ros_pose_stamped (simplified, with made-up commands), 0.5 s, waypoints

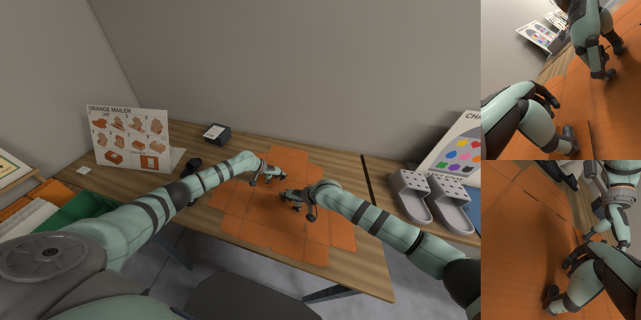R 480 -35 820, 0 0 -100, 46 89 0, 19, tips 14 17 91, 14 61 91, 5 37 62. L 570 36 836, 11 -21 -97, -45 86 -24, 20, tips 14 -17 90, 14 -62 91, 5 -36 63. Base. Camera 107 28 1426, 65 25 -71, 33 -94 -2
right_pose: {position: {x: 0.4803, y: -0.0352, z: 0.8203}, orientation: {x: -0.238, y: -0.971, z: 0.000, w: 0.001}}
right_gripper: {position: 0.0194}
right_thumb: {thumb_x: 0.0138, thumb_y: 0.0169, thumb_z: 0.0906}
right_index: {index_x: 0.0137, index_y: 0.0613, index_z: 0.0911}
right_middle: {middle_x: 0.0051, middle_y: 0.0366, middle_z: 0.0623}
left_pose: {position: {x: 0.5702, y: 0.0360, z: 0.8363}, orientation: {x: -0.239, y: 0.963, z: -0.117, w: 0.030}}
left_gripper: {position: 0.0199}
left_thumb: {thumb_x: 0.0136, thumb_y: -0.0168, thumb_z: 0.0904}
left_index: {index_x: 0.0136, index_y: -0.0622, index_z: 0.0913}
left_middle: {middle_x: 0.0051, middle_y: -0.0365, middle_z: 0.0626}
base: {forward: 0.0000, left: 0.0000, turn_left: 0.000}

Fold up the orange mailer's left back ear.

right_pose: {position: {x: 0.4801, y: -0.0365, z: 0.8086}, orientation: {x: -0.239, y: -0.971, z: 0.010, w: 0.002}}
right_gripper: {position: 0.0299}
right_thumb: {thumb_x: 0.0137, thumb_y: 0.0132, thumb_z: 0.0918}
right_index: {index_x: 0.0107, index_y: 0.0744, index_z: 0.0962}
right_middle: {middle_x: 0.0057, middle_y: 0.0366, middle_z: 0.0625}
left_pose: {position: {x: 0.5729, y: 0.0366, z: 0.8338}, orientation: {x: -0.239, y: 0.963, z: -0.124, w: 0.033}}
left_gripper: {position: 0.0207}
left_thumb: {thumb_x: 0.0126, thumb_y: -0.0158, thumb_z: 0.0904}
left_index: {index_x: 0.0133, index_y: -0.0625, index_z: 0.0910}
left_middle: {middle_x: 0.0051, middle_y: -0.0365, middle_z: 0.0627}
base: {forward: 0.0002, left: 0.0003, turn_left: 0.000}
